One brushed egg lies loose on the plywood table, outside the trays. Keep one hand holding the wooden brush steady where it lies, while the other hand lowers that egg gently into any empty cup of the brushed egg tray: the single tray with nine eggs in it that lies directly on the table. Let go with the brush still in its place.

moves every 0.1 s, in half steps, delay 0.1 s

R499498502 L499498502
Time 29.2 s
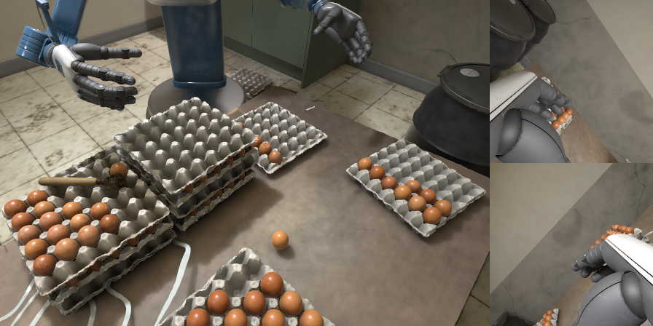C545 R431588420598514515516499401137t521485675i530648677m506649678r482650673l460647646e323624534 L576597482474516405406474522136t521515675i530352677m506351678r482350673l460353646e547607654

Ri499500500m500497500
Ri497500500m500473498r500485502l500497502
Ri494500500m501438479r501441491l502469509
Ri493500499m502424446r502417458l509424494
Rm503447440r503432425l510415454
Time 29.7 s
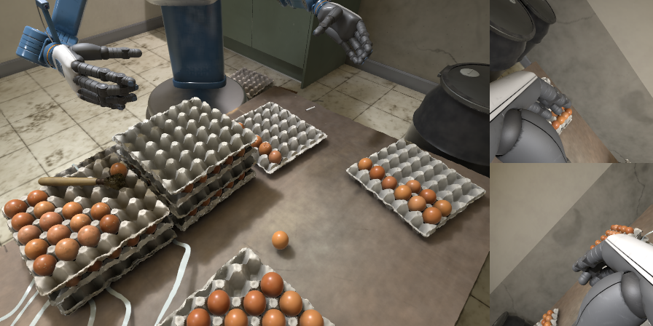C545 R431588420598514515516499401118t521484675i525648677m506598665r483605669l462625654e323624534 L576597482474516405406474522136t521515675i530352677m506351678r482350673l460353646e547607654

R497498501m502479458r502470436l506448436
Rm501496485l501487452
Rm500499491r501500492l500501482
Rr501500497l501500497
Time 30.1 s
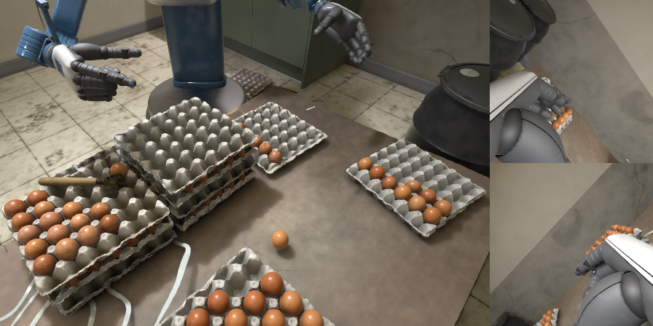C545 R430588420598514515516499401097t521484675i522643678m509562612r485557596l469554590e323624534 L576597482474516405406474522136t521515675i530352677m506351678r482350673l460353646e547607654

Rl501500497 Li499500500m500502500
Rl501500497 Li497500500m500527498r500515502l500503502
Rm500500499 Li494500500m501563479r501559491l502532509
Rl501501498 Li493500499m502576446r502583458l508576494
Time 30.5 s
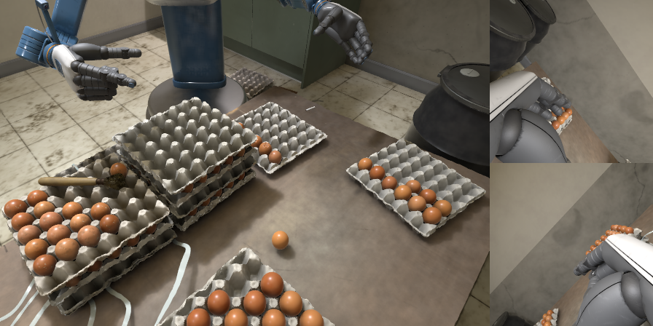C545 R431588420598514515516499401097t521484675i522643678m509562606r486557594l470554587e323624534 L576597482474516405406474522133t521515675i528352677m506370677r482361674l460356648e547607654

Lm503553440r503568425l510585454
Rl500501499 Lm502521458r502530435l507552436
Rl500500499 Lm501504484r501505467l501513451
Lm500501491r501500493l500499482
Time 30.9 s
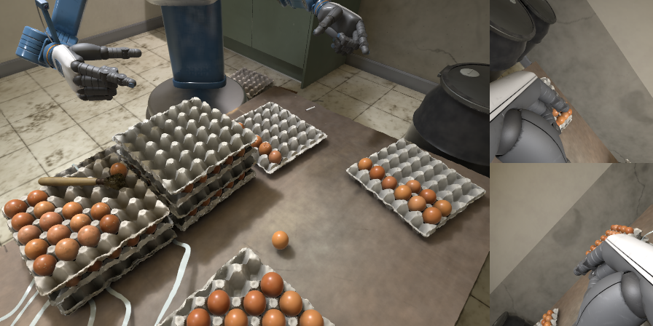C545 R430588420598514515516499401097t521484675i522643678m509562605r486557594l470555585e323624534 L576597482474516405406474522097t521516675i522357678m509438613r485443598l470447598e547607654

Ri500501500 Li500499500m500500494r501500498l501498493
R494498498499500502500t500503501i500498500 L494498492501502498500t500497501i500502500l501499496
R488498492499502504500t500507501i500494500 L489500477501504496500t500493501i500506500
R479498487497502508500t500510501i500491500 L484504459503506492500t500490501i500509500
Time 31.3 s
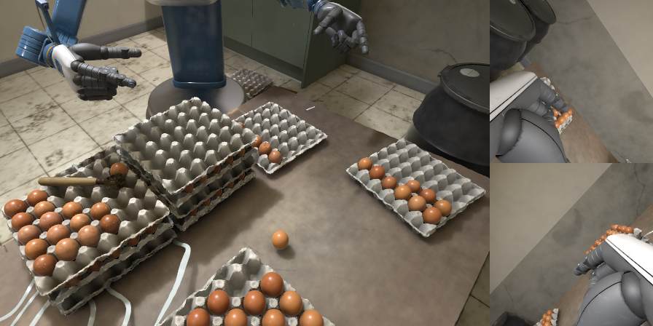C545 R430588420598515515516499401095t522486676i522641678m509562605r486557594l470555585e322623533 L576597481473517405406475522095t522514676i522359678m509438606r486443594l470445586e549608652

R474498483499502510500t500510501i500491500 L480508447504508489500t500490501i500509500
R469498479498504514500t500510500i500491500 L473512434507510485500t500490500i500509500e550524432
R466500476497504516500t500510500i500490500 L469514422508512482500t500490500i500510500e562520420
R460502474496504520500t499511500i499490500 L466518411511514480500t499489500i499510500e571516407
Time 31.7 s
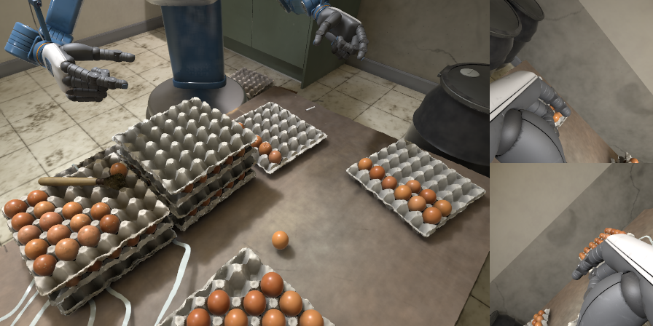C545 R425589416597522513513499401074t522500677i522629678m509562605r486557594l470555585e318619530 L571600469469522408406481527074t522500677i522371678m509438606r486443594l470445585e557613639

R457502471496506520500t499510500i499490500 L464518406511516478500t499490500i499510500e575508401
R456504468495506522500t500511500i500490500 L462522405512518477500t500489500i500510500e577500395
R456506468494506523500t500510500i500489500 L462524405513518475500t500490500i500511500e578492393
R456506468494506525500t500510500i500489500 L462524403513520475500t500490500i500505500
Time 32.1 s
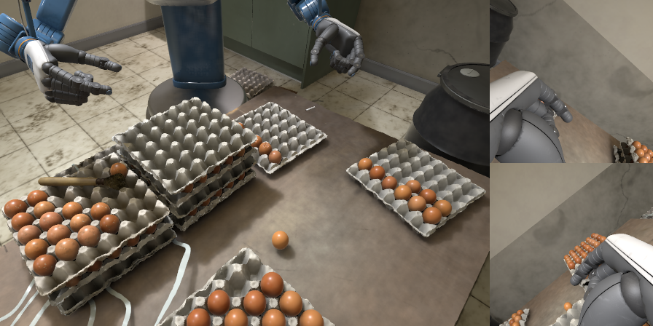C545 R416591409593536509510498401054t521513677i521615678m509562605r486557594l470555585e312613526 L564605451463534413407493537054t521487677i521385678m509438606r486443594l470445585e571614619

R455506470494508525500t500510500i500489500 L462524403513520475500t500491500i500505500
R458508469496508526500t500510500i500489500 L464528406513520473500t501496499i501507499m500500499r500500499l500500499e565476385
R459508470496508526500t500510500i500494500 L463530408513520473500t501482497i502523496m500500496r500500496l500499497e560472383
R461510470494506525500t500510500i500495500 L463530408513520473500t500501500i500499500m500501500r499500500l501500500e554468381
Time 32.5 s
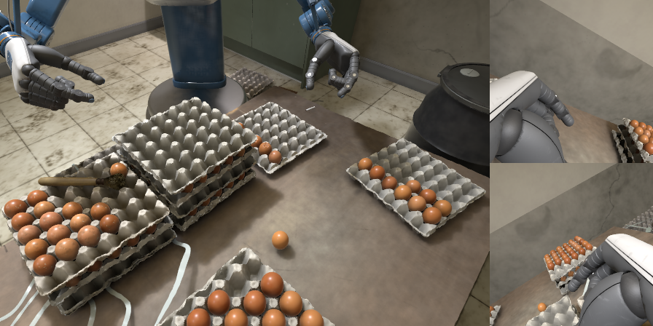C545 R407594402585552503506496400035t521526677i522602678m509562605r486557594l470555585e307607522 L556611431459548422413506549039t522477676i522394678m509438605r486443593l470445584e584610597

R461512472494506525500t501504499i501492499r500501499 L464532406513520473500t500502501m500500502l501500501e540470378
R463516473494508525500t501517496i502478495m500500496r500501497l500501497 L463534408513520473500r500500502e527474380
R465518472496508526500t500501500i499500500m500500501r499500500l500501500 L463536408513520475500t500502500e516478381
R465522472494508525500t500504500i499499500m500500501r499500500 L462538410513520475500
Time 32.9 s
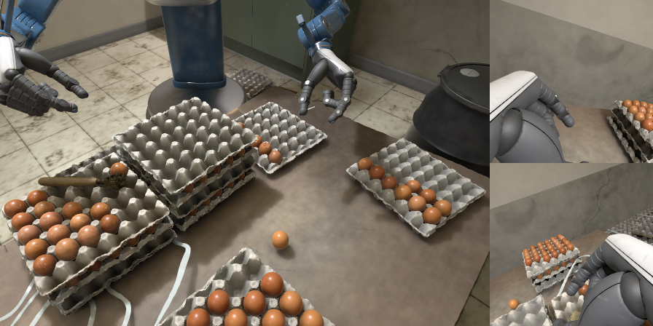C545 R399598396575566497503493400013t522540675i523587676m509562603r486557592l470556583e305602519 L549619412459562433423516562040t522476677i522391678m509438606r486443594l470444585e590605574

R466524470494506525500t499494502i498511502r500500502l500499502 L462538410513518475500
R467532472494506523500t500497501 L460542411513518475500
R471534474494506523500 L460544411510518476500
R476540477494508523500i500502500 L462548412509518478500e465498396
